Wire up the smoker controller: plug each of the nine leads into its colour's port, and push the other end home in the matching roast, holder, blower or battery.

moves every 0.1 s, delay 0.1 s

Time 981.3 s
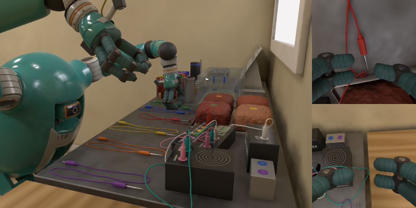C515 R495518370570566474466500406022t500480630i512519631m488519631e387507364 L521572504516599495553496585022t500520629i512481630m488481631e495516579

L499515505495489506500
L500510502497494504500
L501504500499498501500
L500500500
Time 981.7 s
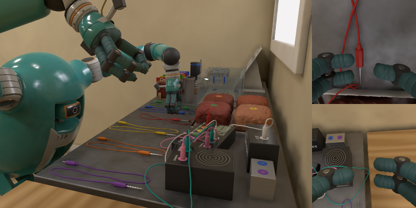C515 R495518369570566474466500406022t500480630i512519631m488519631e387507364 L520577506509599490540506591022t500520629i512481630m488481631e493519584

hold
L500500500
L500502499500499500500
L499504498500498500500
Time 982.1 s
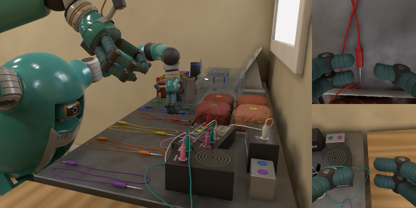C515 R495518370570566474466500406022t500480630i512519631m488519631e387507364 L520577506510599490540505591022t500520629i512481630m488481631e493519584

L498505498500498500500
L498505498500498500500
L498505497
L498505497500498500500
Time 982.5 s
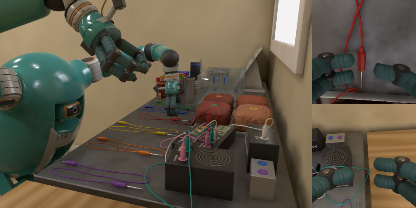C515 R495518370570566474466500406022t500480630i512519631m488519631e387507364 L520579505510599490537505593022t500520629i512481630m488481631e494520584

L498505498
L499505498500499500500
L500505499
L500505500
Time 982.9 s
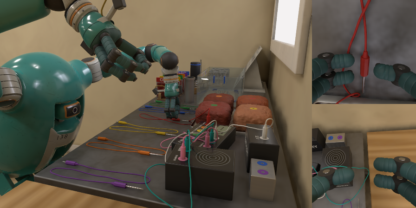C515 R495518370570566474466500406022t500480630i512519631m488519631e387507364 L519582504510599490535505593022t500520629i512481630m488481631e494521583

L500504500
L500504500
L500505500
L500505500
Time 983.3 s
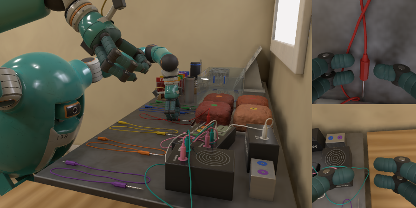C515 R495518370570566474466500406022t500480630i512519631m488519631e387507364 L519584504510599490535505593022t500520629i512481630m488481631e495522583

L500504500
L500504500
L500505500i500500501
L500500500
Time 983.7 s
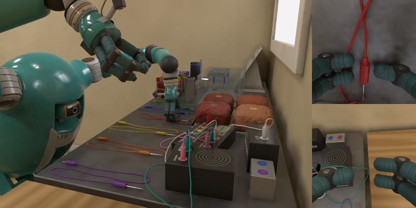C515 R495518370570566474466500406022t500480630i512519631m488519631e387507364 L519585504510599490535506593022t500520629i512481629m488481631e495523583

hold
Lt500500501
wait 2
Li500499502
Lt500495500i500504501m500505500
L501501501
L502501501i500505500m500505500
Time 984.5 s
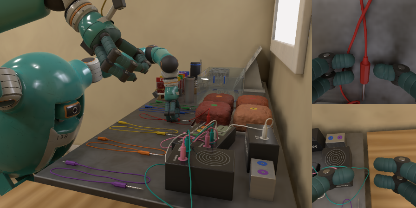C515 R495518370570566474466500406022t500480630i512519631m488519631e387507364 L519585504510599490535506593021t500519630i512482631m488481631e495523583

Lt500496500i500505500m500505500
Li500505500m500505500
Lt500497500i500505500m500505500
Lt500497500i500504501m500505500
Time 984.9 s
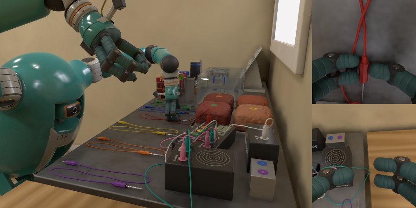C515 R495518370570566474466500406022t500480630i512519631m488519631e387507364 L519585504510599490535506593010t500514630i512487630m488488631e495523583

Lt500500499i500501500m500501499
Lt500491494i500507497m500508496
Lt500483488i500513492m500514491
Lt500479485i500517490m500517489
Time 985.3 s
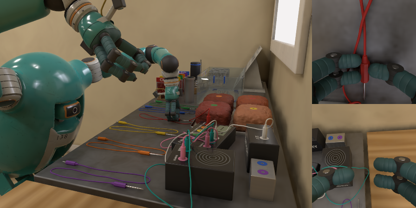C515 R495518370570566474466500406022t500480630i512519631m488519631e387507364 L519585504510599490535506593007t500513630i512489630m488490631e495523583

Lt500481486
Lt500481486
Lm500517489
hold
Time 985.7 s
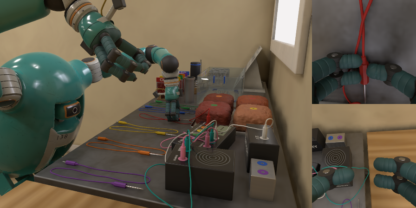C515 R495518369570566474466500406022t500480630i512519631m488519631e387507364 L519585504510599490535506593004t500511629i512490630m488490630e495523583

Lm500518489
hold
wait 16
L501487503500501498500
L503472505501503495500
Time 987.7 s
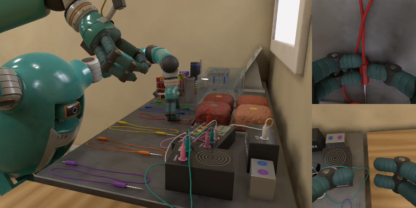C515 R495518369570566474466500406022t500480630i512519631m488519631e387507364 L519584504510599490536505593004t500511629i512490630m488490630e495523583

L506463507502508490500
L509461509504512485500
L513464509507515483500
L516468509510517482500
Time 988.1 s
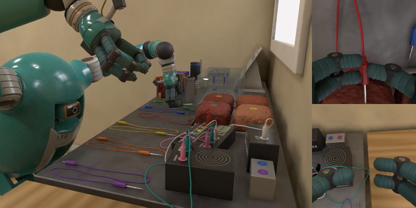C515 R495518370570566474466500406022t500480630i512519631m488519631e387507364 L522570507523597492546497589004t500511629i512490630m488490630e492517586

L518474508513517482500e497487497
L519478507515517483500
L520481505516517485500
L521485505517517486500
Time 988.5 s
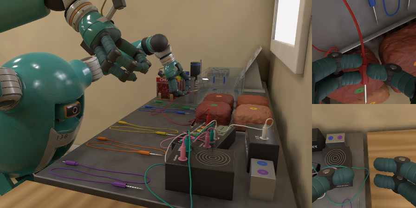C515 R495518370570566474466500406022t500480630i512519631m488519631e387507364 L530558511547588500562467571004t500511629i512490630m488490630e491512585

L521489505519518487500
L521491504519518488500
L521492503519518488500
L522494502520518489500
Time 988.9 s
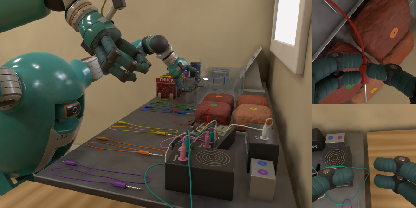C515 R495518370570566474466500406022t500480630i512519631m488519631e387507364 L541551514567574508568435535004t500511629i512490630m488490630e491511584

L522496502521517490500
L521497502521517490500e499497500
L521497502521518490500
L521497502520518491500
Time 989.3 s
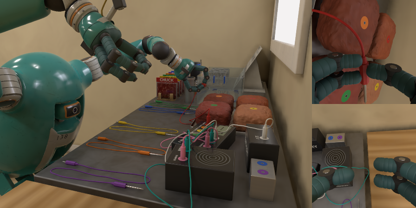C515 R495518369570566474466500406022t500480630i512519631m488519631e387507364 L551549515580560510560421493004t500511629i512490630m488490630e491511583

L522499502521518492500
L522499502521518491500
L522499502521517490500
L522500502521517491500
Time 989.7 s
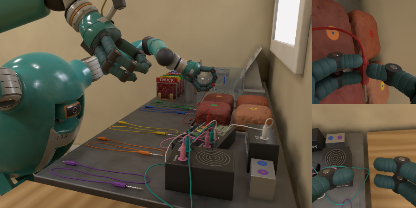C515 R495518370570566474466500406022t500480630i512519631m488519631e387507364 L561548516589546504542422453004t500511629i512490630m488490630e491512585

L523500502521517491500
L523499502521517490500
L524499502521517489500
L525499501521516489500
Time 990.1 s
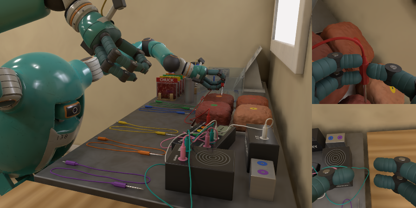C515 R495518370570566474466500406022t500480630i512519631m488519631e387507364 L572547516594533493516439422004t500511629i512490630m488490630e490514588

L526499501521516489500
L527498501521515489500e499500502
L529496502521514488500
L531494501521514488500
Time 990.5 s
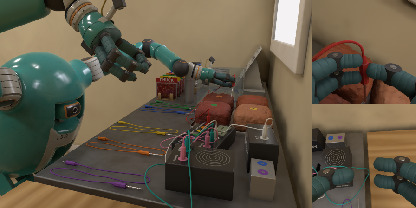C515 R495518370570566474466500406022t500480630i512519631m488519631e387507364 L584546516596521480487468406004t500511629i512490630m488490630e489515590

L533495501520512489500
L533493501518510490500
L529497499514508493500e507499486
L523502498510505495500e508499484
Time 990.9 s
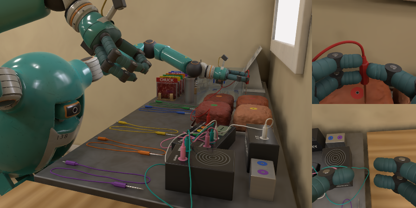C515 R495518370570566474466500406022t500480630i512519631m488519631e387507364 L597543517594514470470496405004t500511629i512490630m488490630e491517587

L513501498505502497500e505499489
L504501500
hold
hold
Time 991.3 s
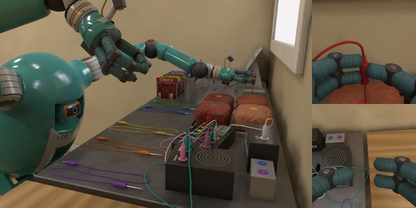C515 R495518369570566474466500406022t500480630i512519631m488519631e387507364 L603544516593513467466507406004t500511629i512490630m488490630e493516582

L500500500500500500500
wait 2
L501502500500500498500
L502505499499500496500
L502506499499500496500
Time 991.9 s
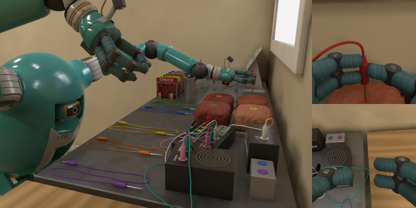C515 R495518370570566474466500406022t500480630i512519631m488519631e387507364 L603544516594511467466508406004t500511629i512490630m488490630e493517583

L501506499
L500506500
L499506500
L500506500
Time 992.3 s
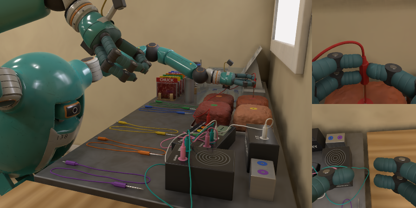C515 R495518370570566474466500406022t500480630i512519631m488519631e387507364 L604547516594508467466508406004t500511629i512490630m488490630e494520582

L500507500
L500505500
hold
hold
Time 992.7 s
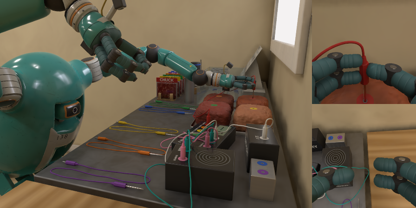C515 R495518370570566474466500406022t500480630i512519631m488519631e387507364 L604550516594508467466508406004t500511629i512490630m488490630e495522582

hold
hold
L500505500
L500510500
L500513500
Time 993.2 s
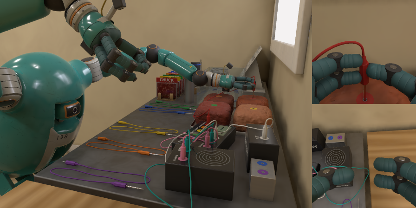C515 R495518370570566474466500406022t500480630i512519631m488519631e387507364 L604550516594508467466508406004t500511629i512490630m488490630e495522582

L500512500
L500515500
L501514500500500501500
L500518500501500502500
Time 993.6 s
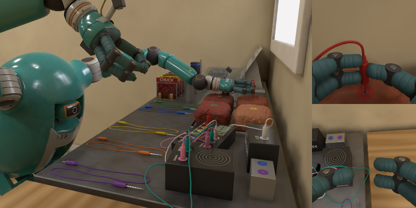C515 R495518370570566474466500406022t500480630i512519631m488519631e387507364 L604554516594507467466508406004t500511629i512490630m488490630e496525582

L500521501501500503500
L500519501501500503500
L499519501501500503500
L499519501501501503500
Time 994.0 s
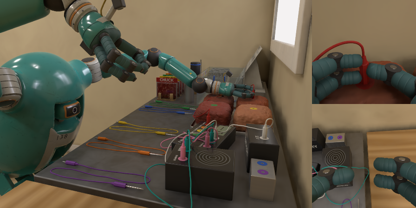C515 R495518369570566474466500406022t500480630i512519631m488519631e387507364 L604559516594509467466508406004t500511629i512490630m488490631e496526581

L499524501
L499525501
L499523501502500504500
L500518501502500503500
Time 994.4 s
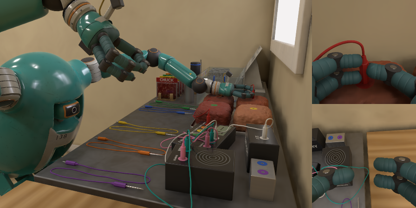C515 R494518369570566474466500406022t500480630i512519631m488519631e387507364 L603559516594509467466508406004t500511629i512490630m488490631e496527581

L500512500501501501500
L501506500500501500500
L501501500499500500500
L501500500
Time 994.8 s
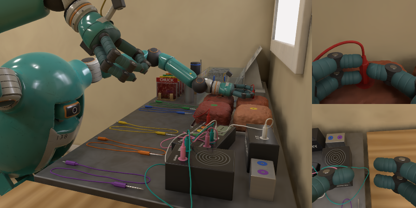C515 R495518370570566474466500406022t500480630i512519631m488519631e387507364 L603559516594510466466508406004t500511629i512490630m488491631e496527582

L501500500
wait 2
Lt500483487i500514491m500516490
Lt500492494i500505496m500506495
Lt500505500i500495499m500495499
Lt500509501i500491500m500491500
Lt500510502i500490501m500490501
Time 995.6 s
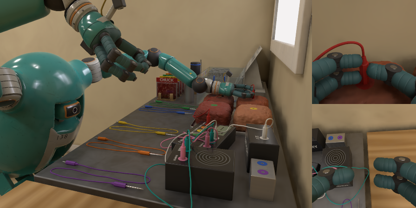C515 R495518370570566474466500406022t500480630i512519631m488519631e387507364 L604559516594509467466508406004t500511629i512490630m488490630e496526582

Lt500508501i500491501m500492501
Lt500503500i500496501m500497501
Lt500500499i500499500
R497503507 L496499501i500501500m500501500
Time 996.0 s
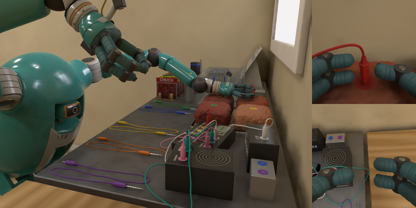C515 R495518370570566474466500406022t500480630i512519631m488519631e387507364 L604559516594509467466508406024t500521630i512480631m488480631e496526582

R491507518500500501500 L488496504t500499500
R486513530501500503500 L480488508
R482519539502500506500 L473477510
R480524543503500509500 L471472510500501500500
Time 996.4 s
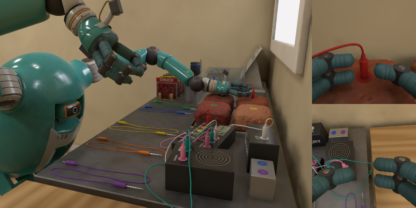C515 R492521377569568475466500406022t500480630i512519631m488519631e386507364 L599557517594509467466508406022t500520629i512481631m488481631e494524586

R480527545504500512500 L474474508499502500500
R481528545504500514500 L475475505497507500500
R481529544505500515500e521490507 L473472503495513501500
R481529543505500516500 L473469503493518503500
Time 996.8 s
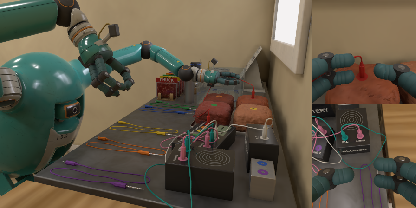C515 R483531394559578478466499406022t500480630i512519631m488519631e392505365 L588546521593509464463507407022t500520630i512481631m488481631e485518597

R481528542505500517500 L474468501493522503500
R484526537505500516500 L479474501496522503500
R489520528504500512500 L486482501499517504500
R491516521503500509500 L490486500500513504500
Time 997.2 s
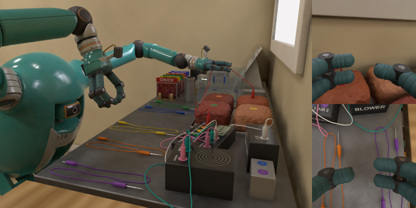C515 R473545415536592484466497406022t500480630i512519631m488519631e403501369 L575532521576507436436496423022t500520630i512481631m488481631e475518608

R491514519503500508500 L491486500501512503500
R489517524503500510500 L489484500503514504500m500499499
R486524534504499513500e525495513 L485476499506518506500
R483530540505500515500 L482472499511519509500
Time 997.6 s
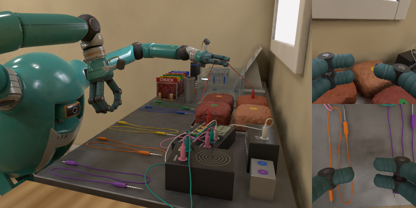C515 R469552425523597488466496406022t500480630i512519631m488519631e411501372 L570526520561513422422493438022t500520630i512481631m488481631e473520610

R482531542505500515500 L480471499517514510500
R482532541505500513500 L478473498521507510500
R483533538504500511500 L477472497523498510500m500500501
R486532530503500509500 L477471496521491508500
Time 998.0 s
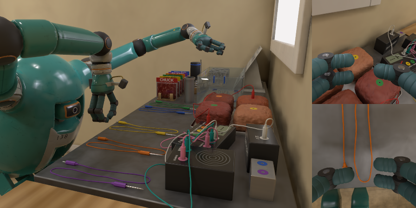C515 R460566443502600494467495406022t500480630i512519631m488519631e425501380 L561514520540539417412493454022t500520630i512481631m488480630e476514605

R491529519502500506500 L476470496517487506500
R496522510 L475473497513487504500
R499511504501500501500e504503502 L476478497509490503500
R500503501 L482485498505493502500
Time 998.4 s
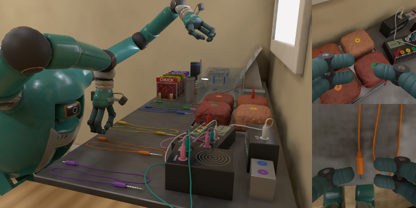C515 R455579453492600497468494406022t500480630i512519631m488519631e435507385 L550501519547563438421499439022t500520630i512481631m488480631e478505599

L492493499
hold
hold
hold
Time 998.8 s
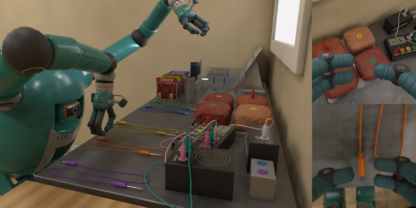C515 R455579453491600497468495405022t500480630i512519631m488519631e435506385 L546497518550566444425500434022t500520630i512481631m488480631e477503598

hold
R499502500
R499504501
R499505501
R499506501
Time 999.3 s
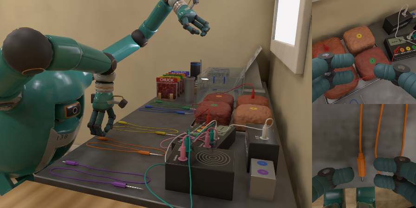C515 R455580453492600497468495405022t500480630i512519631m488519631e435507385 L546497518550566444425500434022t500520630i512481631m488480631e478503598

R499506501
R499505500
R499505500
R500505500
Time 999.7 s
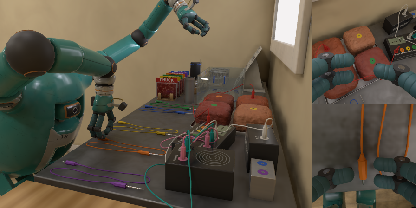C515 R455583453492600497468495405022t500480630i512519631m488519631e436508386 L546497518550566444425500434022t500520630i512481631m488480631e478503598

R500505500
R500505500
R500504500
R500504500
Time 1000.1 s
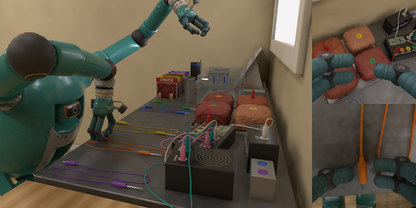C515 R455585453491600497468495405022t500480630i512519631m488519631e437509386 L546497518550566444425500434022t500520630i512481631m488480631e478503598

R500505501
R500505501
R500504500
R500500500
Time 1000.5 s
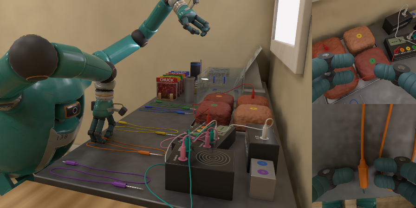C515 R455587453492600497468495405022t500480629i512519630m488519631e437510386 L546497518550566444425500434022t500520630i512481631m488480631e478503598

hold
hold
R500500500
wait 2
R501501500500501499500t500505500i500495500m500495500
R501501499
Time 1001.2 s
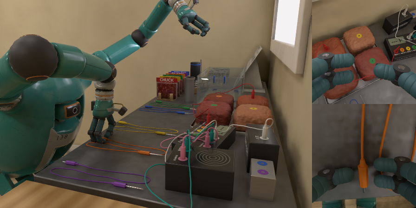C515 R455586453492600497468495405022t500480629i512519631m488519631e437510386 L546497518550566444425500434022t500520630i512481631m488480631e478503598

Ri500495500m500495500
Rt500503500i500495500m500495500
Rt500503500i500495500m500495500
Rm500495500
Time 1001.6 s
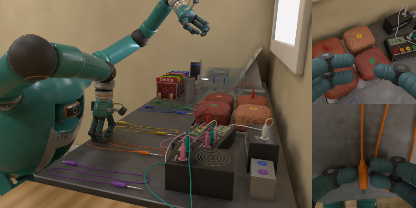C515 R455586453492600497467495406012t500485630i512514630m488514631e437510386 L546497518550566444425500434022t500520630i512481631m488480631e478503598

Rt500503500i500496501m500495500
Rt500499500i500496501m500500499
Ri500498501
Rt500508495i500495497m500493496
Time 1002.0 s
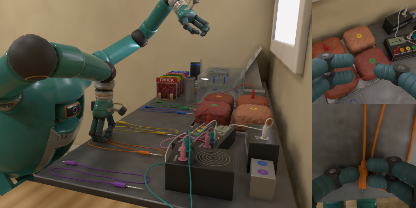C515 R455586453492600497467495406007t500486630i512510630m488510631e437510385 L546497518550566444425500434022t500520630i512481631m488480631e478503598

Rt500516490i500489493m500486493
Rt500521485i500485490m500482490
Rt500517489i500487492m500485492
Rt500518487i500485491m500483490
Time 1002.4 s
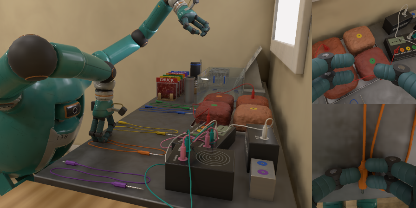C515 R455586453492600497467495406004t500488629i512509630m488509630e437510385 L546497518550566444425500434022t500520630i512481631m488480631e478503598

Rt500519486i500484490m500482489
hold
hold
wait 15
R504488495502499501500
